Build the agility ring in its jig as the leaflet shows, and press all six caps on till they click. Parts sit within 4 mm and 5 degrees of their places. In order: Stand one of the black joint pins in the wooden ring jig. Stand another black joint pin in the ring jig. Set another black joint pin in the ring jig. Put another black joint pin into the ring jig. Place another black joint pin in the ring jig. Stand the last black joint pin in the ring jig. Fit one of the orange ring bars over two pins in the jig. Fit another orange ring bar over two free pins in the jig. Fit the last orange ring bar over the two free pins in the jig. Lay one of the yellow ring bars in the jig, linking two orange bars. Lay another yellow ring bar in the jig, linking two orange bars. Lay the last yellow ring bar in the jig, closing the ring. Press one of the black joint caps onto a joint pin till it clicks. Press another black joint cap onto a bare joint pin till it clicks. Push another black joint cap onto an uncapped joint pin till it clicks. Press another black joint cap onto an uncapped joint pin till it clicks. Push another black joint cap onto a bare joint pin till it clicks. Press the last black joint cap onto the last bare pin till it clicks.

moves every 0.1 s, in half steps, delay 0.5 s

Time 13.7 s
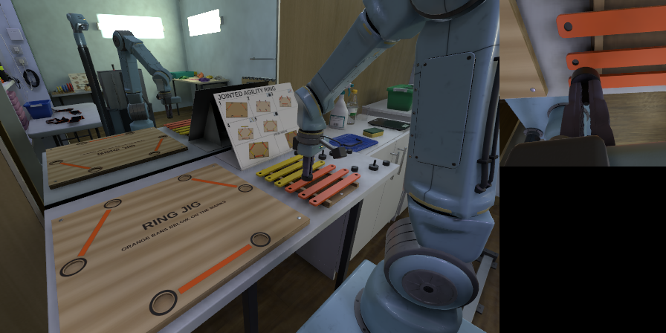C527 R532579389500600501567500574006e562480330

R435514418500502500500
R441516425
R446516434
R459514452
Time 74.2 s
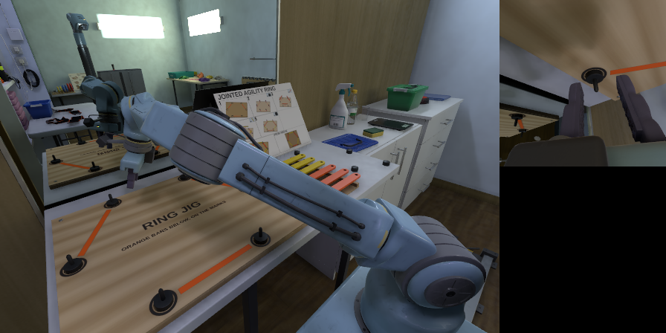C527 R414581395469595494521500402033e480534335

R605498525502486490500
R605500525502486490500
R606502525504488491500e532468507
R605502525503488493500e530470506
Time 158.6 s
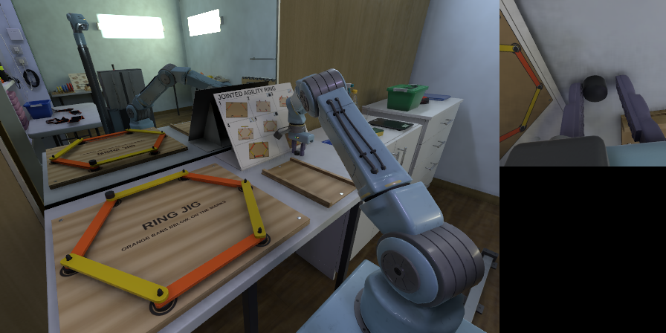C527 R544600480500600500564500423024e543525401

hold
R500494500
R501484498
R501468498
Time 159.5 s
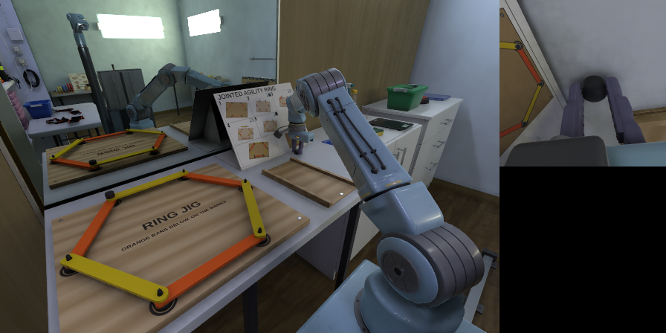C527 R544598480500600500564500423022e544524400

R429450442
R421462440
R416478443
R411488443
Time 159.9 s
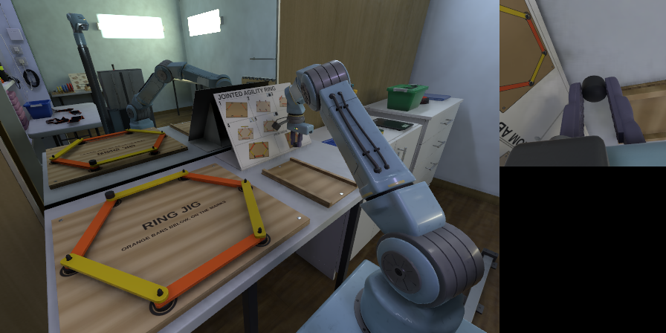C527 R541589476500600500564500423022e542519396

R412494446
R412496447
R408498450
R405498453
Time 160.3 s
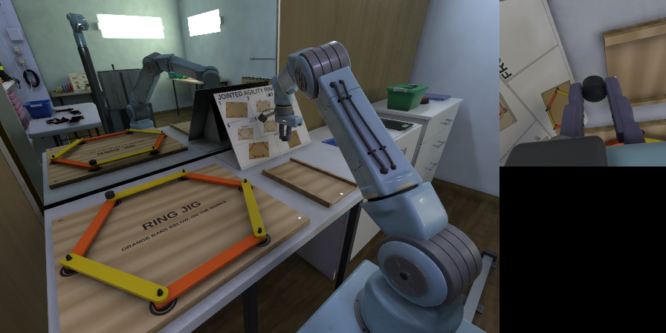C527 R523577463500600500563500423022e534509382

R403500457
R404502459
R402504465
R398504468
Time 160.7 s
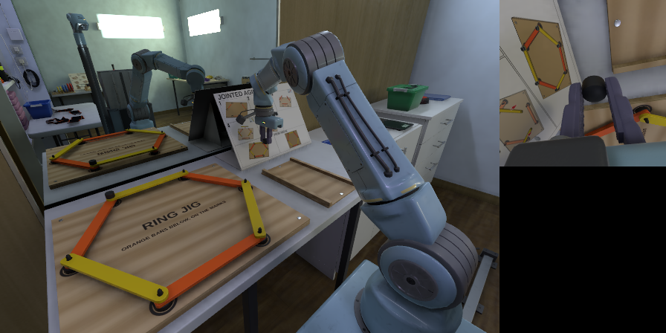C527 R506576452500600500563500423022e528506375

R398506470
R398510470
R400514471
R401516471
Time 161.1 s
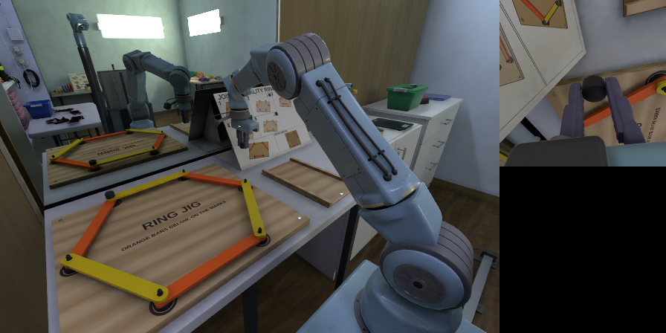C527 R485576443500600500563500423022e519508370

R411516475
R422516478
R442512484
R462508488
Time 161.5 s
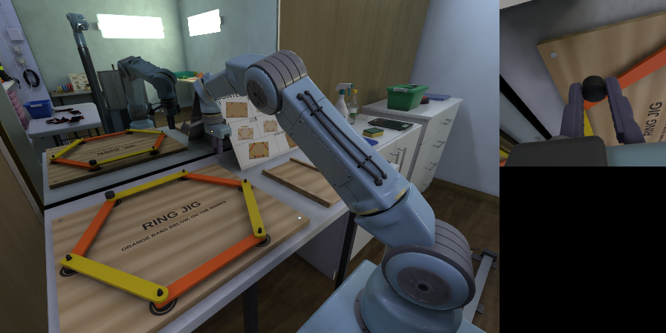C527 R463577436500600500563500423022e509515368

R483506495
hold
R499498502
hold
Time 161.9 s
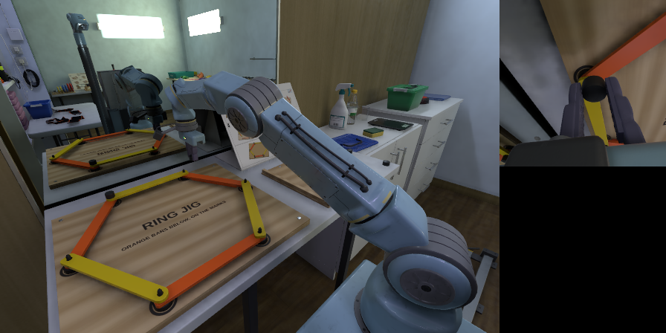C527 R442581429500600500564500423022e497529370

R500500500
R500502500
R497508497
R493516495
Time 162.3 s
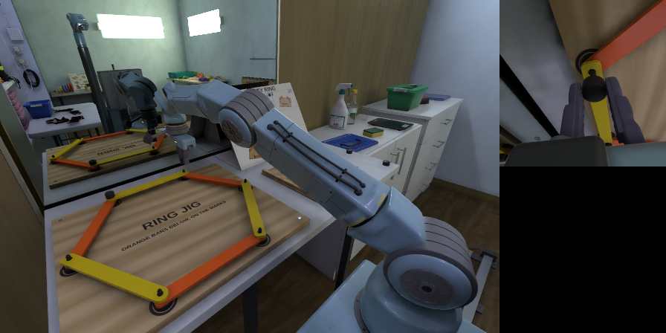C527 R438582428500600500564500423022e496531370

R492516494
R493516495
R497516497
R499518497
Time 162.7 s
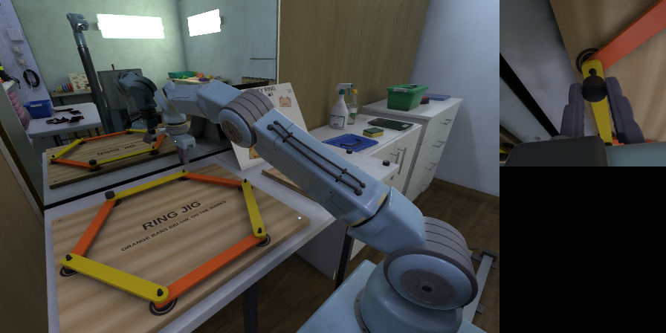C527 R438583428500600500564500423022e496532370

R500518500
R500518500
R500522500
R500522500
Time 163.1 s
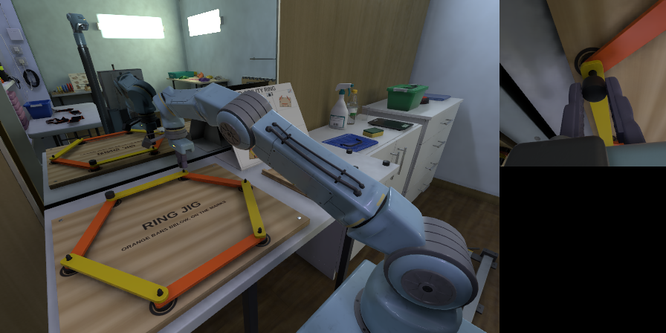C527 R437586427500600500564500423022e495532369

R500518500
hold
R500508500
R500500500
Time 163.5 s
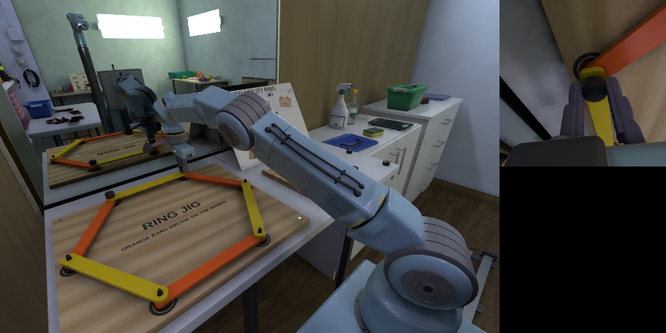C527 R437590427500600500564500423022e494533369

R500498500
hold
hold
R500498500500500500511
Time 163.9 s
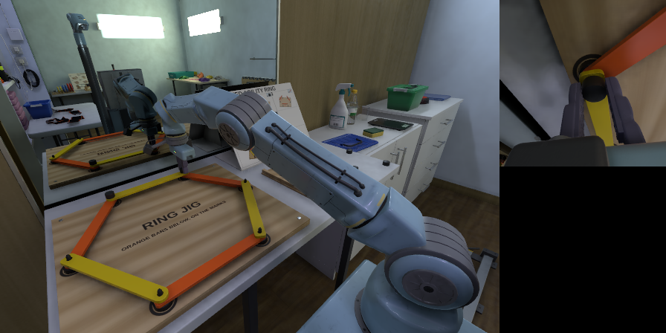C527 R437590427500600500564500423022e494533369

hold
hold
hold
hold
R498492504
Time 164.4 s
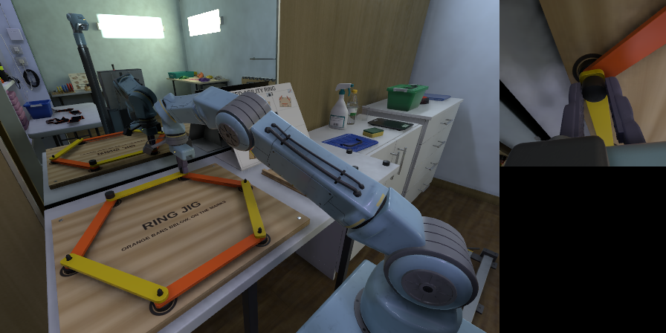C527 R437590427500600500564500423022e494533369

R496484505
R496472505
R503464503
R528468510
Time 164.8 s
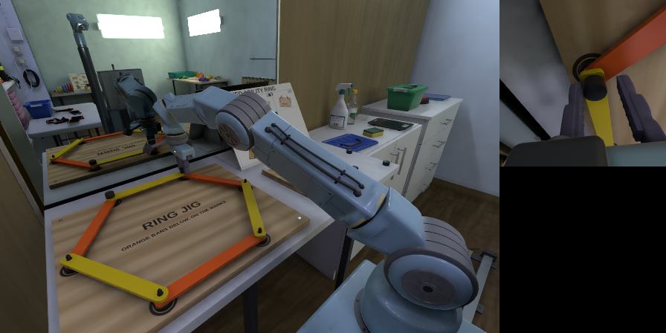C527 R437590427500600500564500423034e494533369

R556476517
R580480525
R596480530
R602484532e544444493
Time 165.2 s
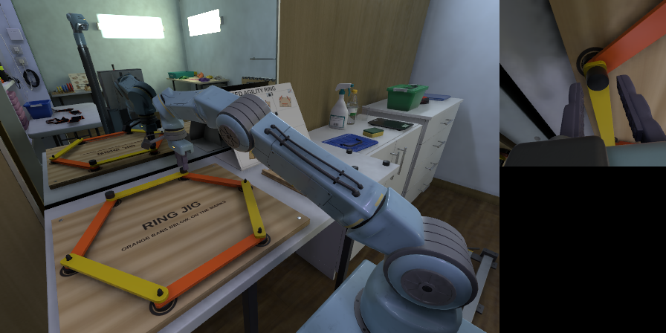C527 R436584428500600500564500423034e495534370

R603488533e544452495
R603492533e547458502
R603494533e549464508
R602496532
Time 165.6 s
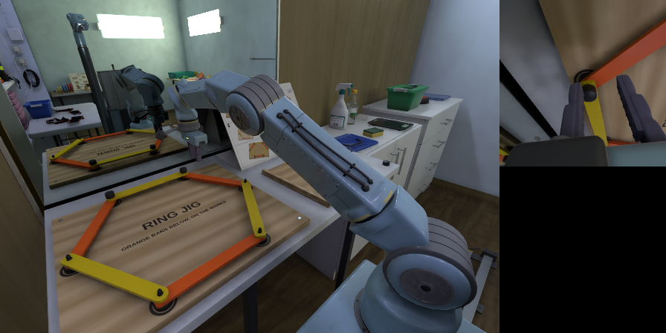C527 R452579433500600500564500423034e503521369

R600496531
R602496532
R605496534
R605496534
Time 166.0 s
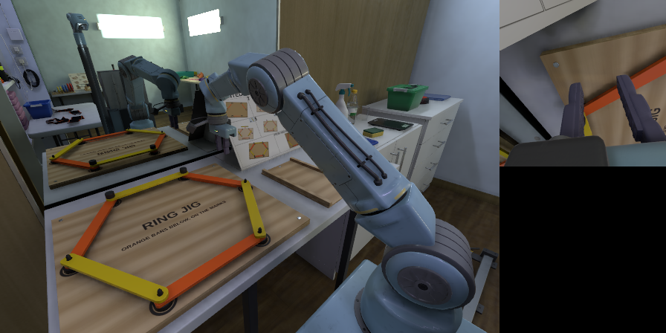C527 R472577440500600500564500423034e511513369

R603498533
R602498532
R603500533
R602500532
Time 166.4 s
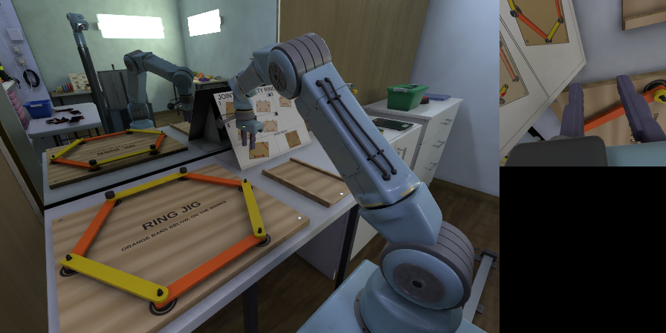C527 R495577447500600500564500423034e521507371

R602500532
R602502532
R603504535
R603504535
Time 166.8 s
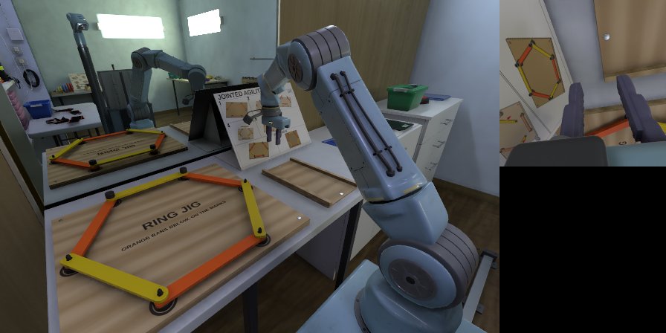C527 R520576455500600500564500423034e533504376

R603506533
R603506533
R602506532
R601510534
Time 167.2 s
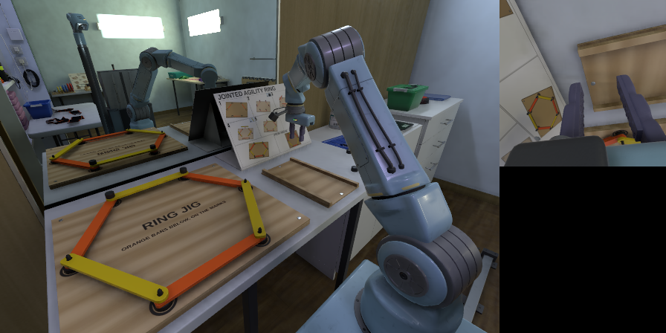C527 R540576461500600500564500423034e541505381

R601514534
R599524533
R595532532
R584538527
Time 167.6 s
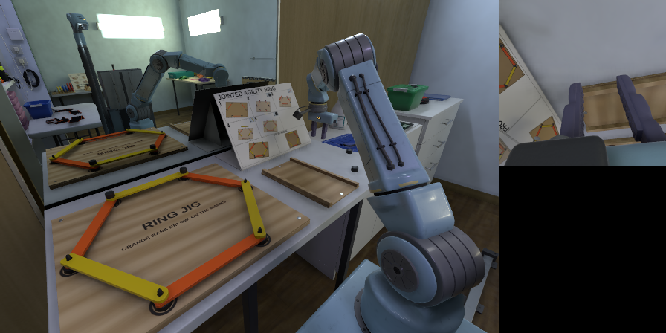C527 R565578469500600499564499423034e553509390

R570538523
R553530518503500499500
R537522511
R517510505
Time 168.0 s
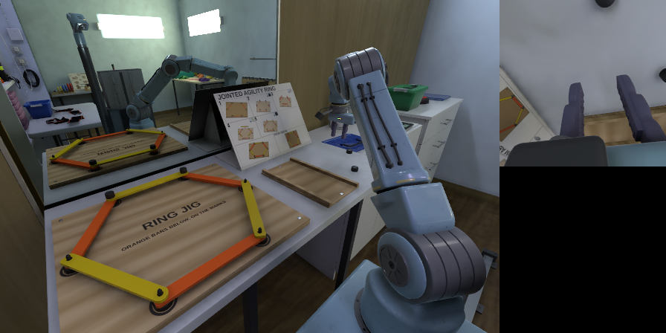C527 R587583476500600499564499423034e565517399

hold
hold
hold
R498510499
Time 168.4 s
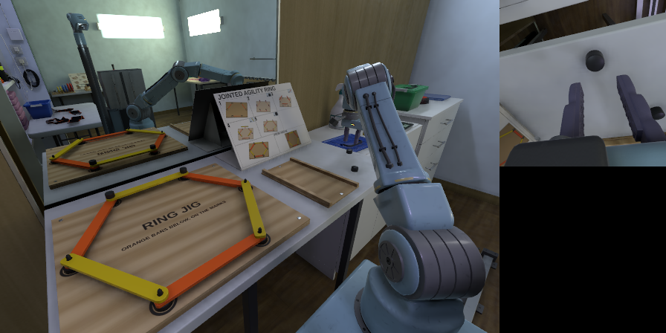C527 R599589480500600500564500423034e573524404

R494520498
R494526500
R494524500
R498526499
R499526497
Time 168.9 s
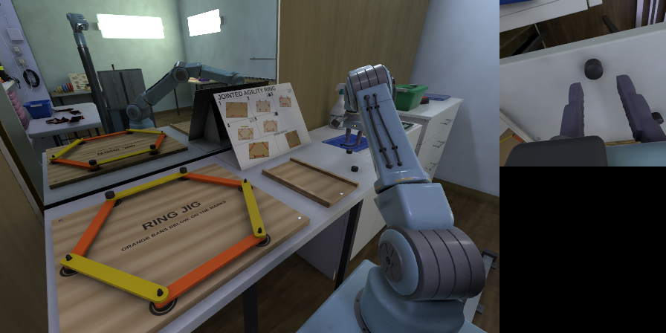C527 R600590480500600500564500423034e573524404

R501524498
R502518496
hold
hold
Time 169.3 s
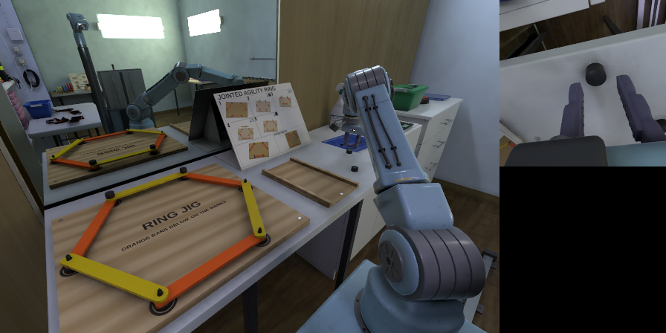C527 R599595480500600500564500423034e572525405

R500500500
R500500500500500500466
hold
hold
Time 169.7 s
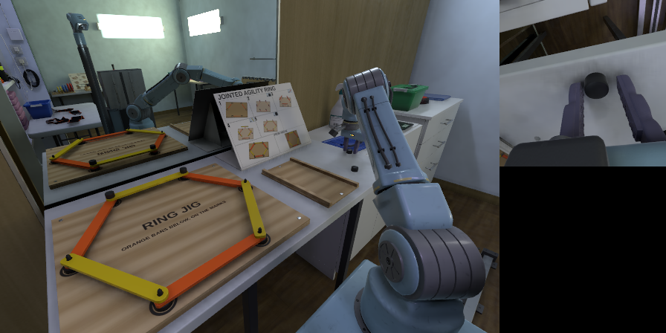C527 R599600479500600500564500423034e572526405

hold
hold
hold
hold
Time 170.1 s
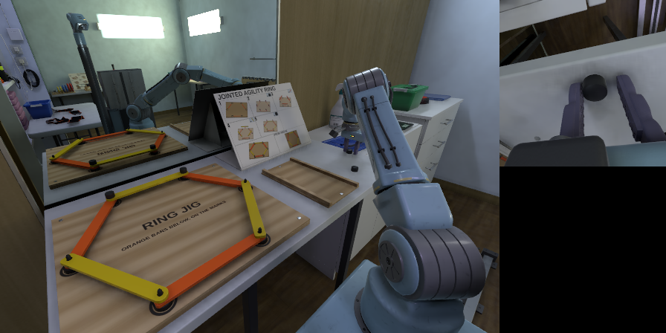C527 R599600479500600500564500423030e572526405

hold
R500492500
R500484500
R500470500
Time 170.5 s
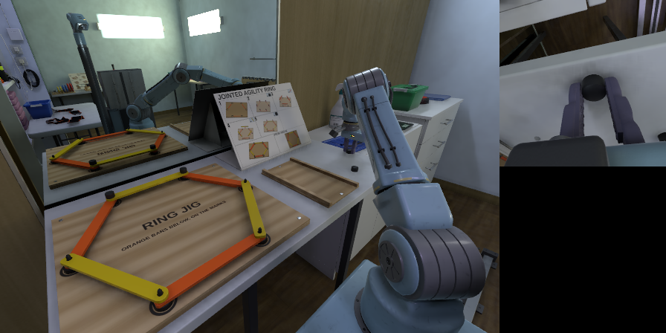C527 R599600479500600500564500423022e572526405

R499460497
R488450482
R474444465
R459438448
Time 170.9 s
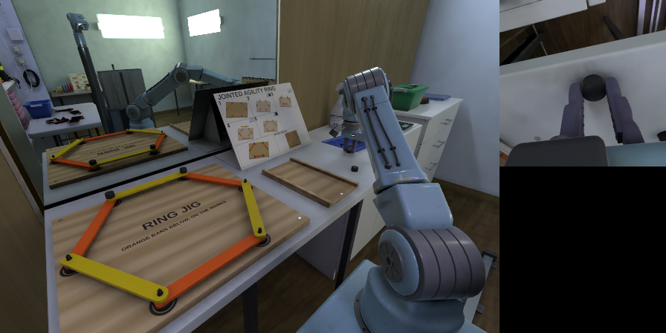C527 R599599480500600500564500423022e572526405

R449438435
R441448423
R436462416
R434478415
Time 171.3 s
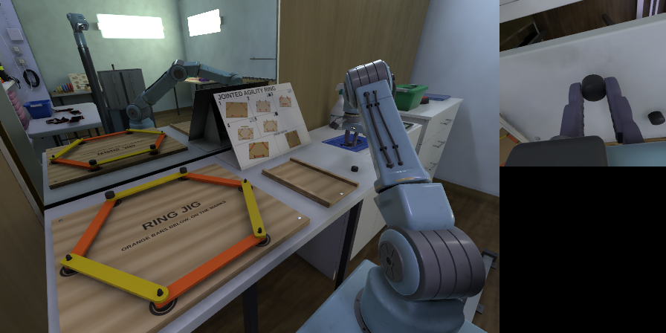C527 R596588476500600501564500423022e570518400

R432490415497500501500
R431496412
R431496412
R431496412
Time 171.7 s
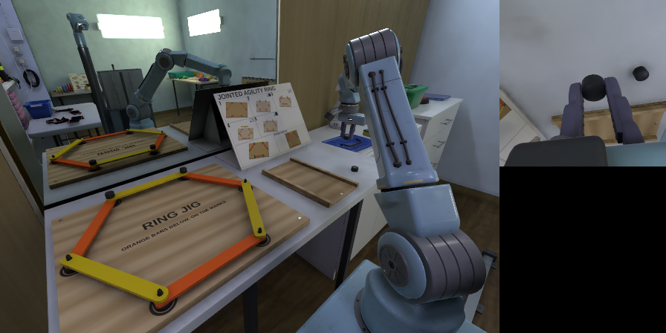C527 R584577460500600501563500423022e562502384

R431496412
R433496413
R433498413
R433500413
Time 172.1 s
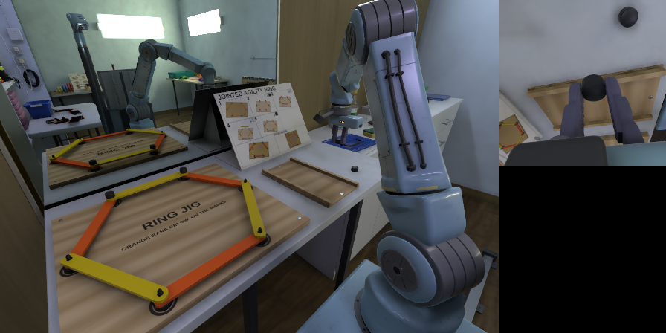C527 R569575441500600500563500423022e556491366

R431500412
R431502412
R433502413
R433502413
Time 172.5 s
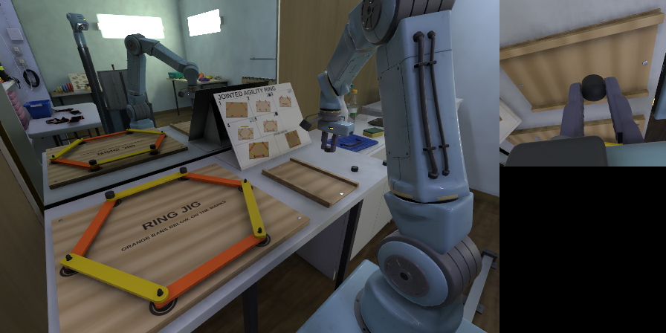C527 R556574425500600500563500423022e555486353

R433504413
R432506415
R432506415
R434506414
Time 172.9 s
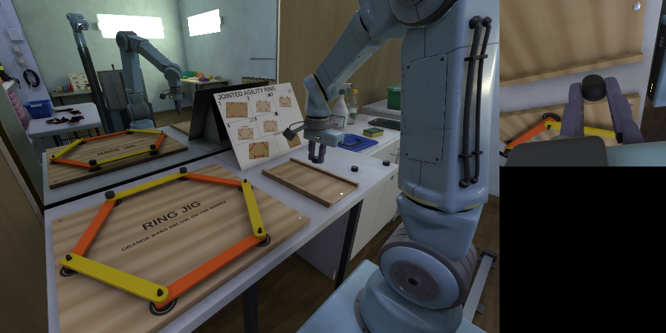C527 R539574403500600500563500423022e560481335

R433508413
R430510414500498500500
R431514417
R439516422
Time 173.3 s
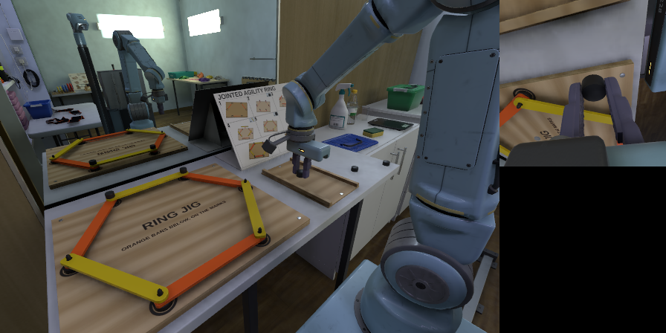C527 R524575384500600500563500423022e564480327

R446516432
R458514450
R472510469
R485506483
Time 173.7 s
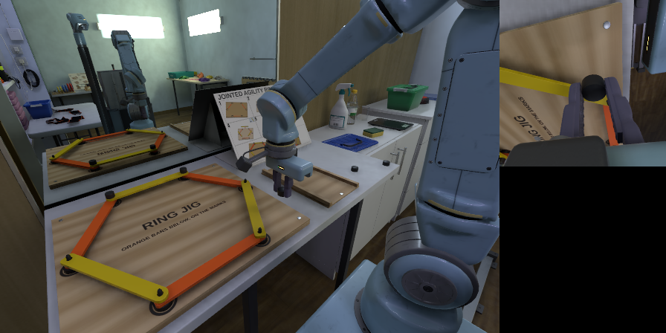C527 R509578365500600501564500423022e563480325

hold
hold
hold
R498508499
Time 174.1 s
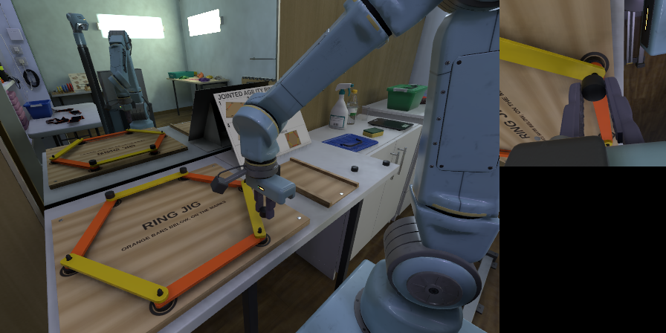C527 R500581353500600500564500423022e559480325

R494518498
R493520497
R495518496
R499518497
R498518499
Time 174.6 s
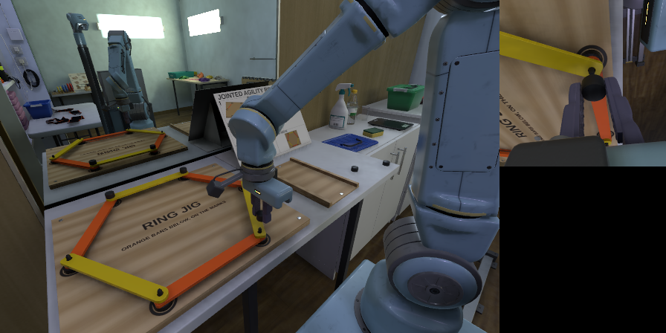C527 R499581352500600500564500423022e558480325

R500516500
R500516500
R500516500
R500516500
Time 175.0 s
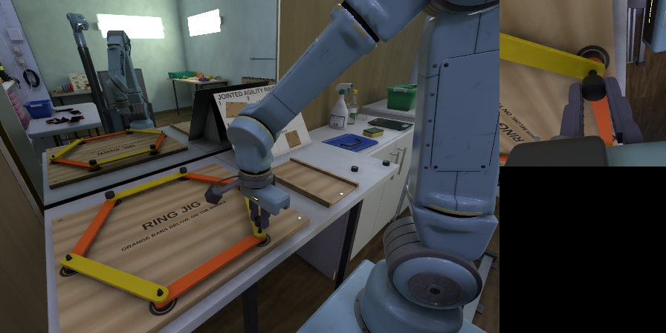C527 R498585352500600500564500423022e555481326

hold
hold
R500504500
R500500500
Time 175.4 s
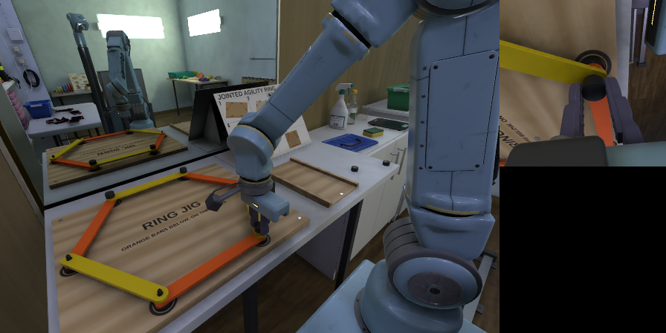C527 R498589352500600500564500423022e552481327

hold
hold
R500500500500500500512
hold
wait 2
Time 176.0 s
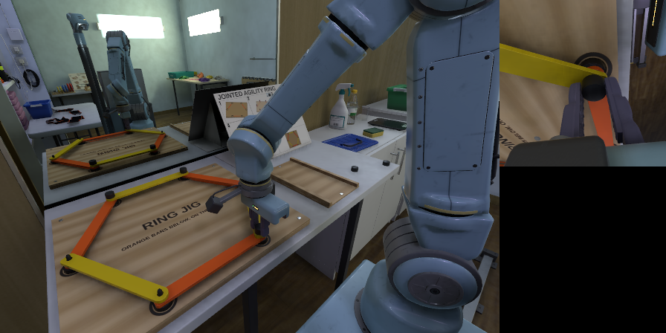C527 R498589352500600500564500423022e552481327

R500498500
R497492503
R496482505
R498472504
R502464505
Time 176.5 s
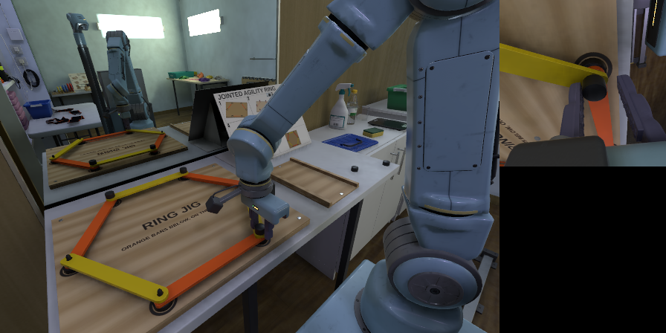C527 R498589352500600500564500423034e552481327

R521468517
R546476535
R566480550
R576482561
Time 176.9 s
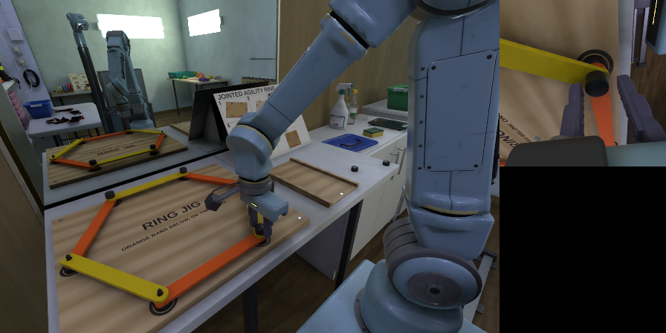C527 R497587352500600500564500423034e554481326

R583486566
R585490566
R586494564
R584494564
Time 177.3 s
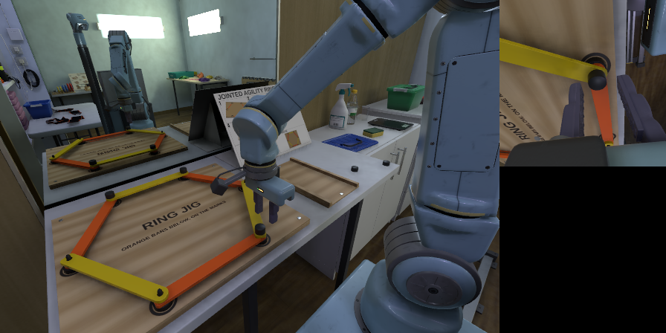C527 R502581356500600500564500423034e560480325

R585496566
R582496567
R584496568
R585498566
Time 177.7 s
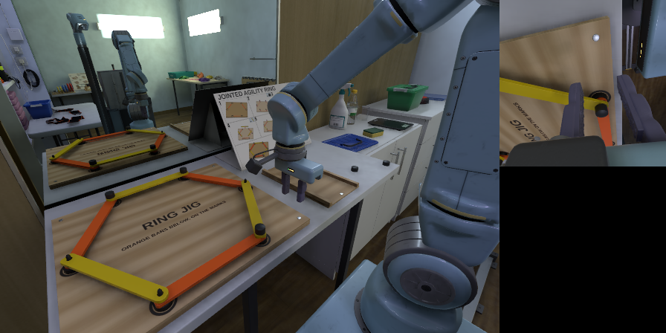C527 R522577372499600500564500423034e570479322

R585498566
R586500569
R584500568
R584500568
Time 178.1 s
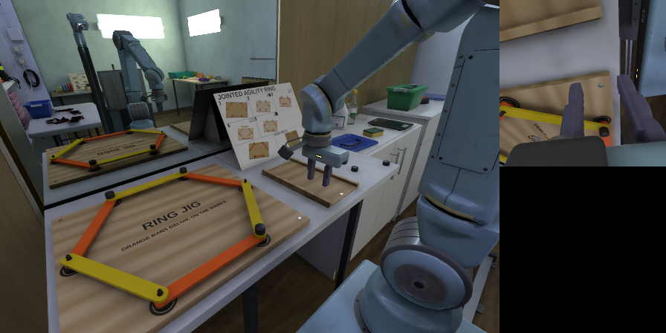C527 R541576386500600500564500423034e570479325

R584502568
R584504568e473518573
R582504567
R584504568
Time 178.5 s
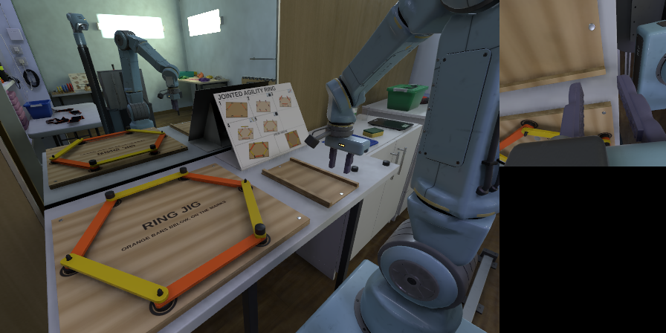C527 R560576400500600500564500423034e566480333

R587504567500502500500
R585506566
R585510566
R585516566
